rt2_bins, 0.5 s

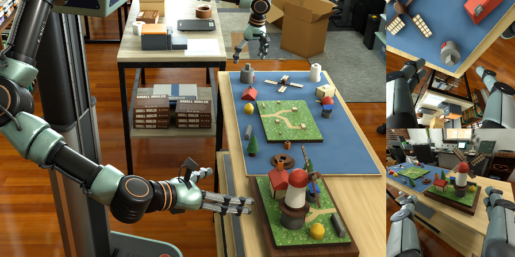R 461 -327 190, 65 70 -29, 74 -67 3, 126, tips 0 -75 146, 12 74 147, -12 74 147. L 364 563 118, -15 15 -98, -72 -69 0, 98, tips 0 60 146, 12 -56 147, -12 -56 147. Base. Camera 608 -1131 862, -23 81 -53, 96 27 0

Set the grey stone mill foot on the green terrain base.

0 128 128 128 128 128 128 0 128 128 128 128 128 128 128 128 128 126 129 97 128 128 128 108 128 119 128 128 136 128 128 136 128 128 128 128
